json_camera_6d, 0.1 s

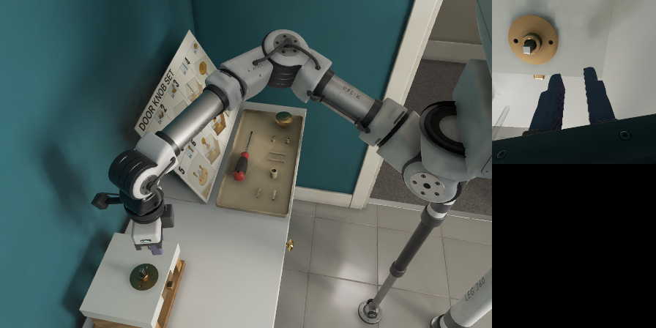R -182 162 838, 0 65 76, -9 -76 65, 22. Base. Camera 926, -1 -65 -76
{"arm": {"position": [-0.182, 0.162, 0.838], "rotation": [-0.996, 0.067, -0.059, -0.089, -0.758, 0.647], "gripper": 0.022}, "base": [0.000, 0.000, 0.000]}

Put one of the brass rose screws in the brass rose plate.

{"arm": {"position": [-0.150, 0.133, 0.875], "rotation": [-0.976, 0.170, -0.137, -0.218, -0.739, 0.637], "gripper": 0.022}, "base": [0.000, 0.000, 0.000]}
